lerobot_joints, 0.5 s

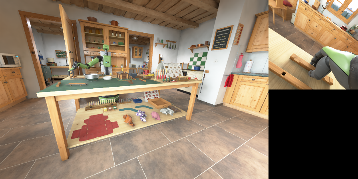R joints 43 43 55 -87 63, 520 -631 778, 4 3 -100, 1 -100 -3, 15, tips 16 31 124, 23 62 125, 7 61 125, -10 40 62. Torso joints 537. Base. Camera 2277 -261 988, -88 38 -27, 39 92 2
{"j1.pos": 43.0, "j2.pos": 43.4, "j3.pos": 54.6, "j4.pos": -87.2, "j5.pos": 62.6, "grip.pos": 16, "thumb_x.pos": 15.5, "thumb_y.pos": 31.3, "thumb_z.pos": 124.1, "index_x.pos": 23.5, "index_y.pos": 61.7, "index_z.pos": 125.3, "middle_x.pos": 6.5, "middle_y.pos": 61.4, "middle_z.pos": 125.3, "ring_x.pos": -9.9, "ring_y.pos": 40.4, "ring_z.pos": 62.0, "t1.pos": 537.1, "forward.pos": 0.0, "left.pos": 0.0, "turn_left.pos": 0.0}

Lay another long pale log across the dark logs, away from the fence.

{"j1.pos": 45.4, "j2.pos": 43.4, "j3.pos": 52.9, "j4.pos": -86.7, "j5.pos": 61.7, "grip.pos": 0, "thumb_x.pos": 17.1, "thumb_y.pos": 45.9, "thumb_z.pos": 119.6, "index_x.pos": 22.4, "index_y.pos": 53.8, "index_z.pos": 123.1, "middle_x.pos": 6.1, "middle_y.pos": 54.3, "middle_z.pos": 122.3, "ring_x.pos": -9.9, "ring_y.pos": 41.5, "ring_z.pos": 56.7, "t1.pos": 537.1, "forward.pos": 0.0, "left.pos": 0.0, "turn_left.pos": 0.0}
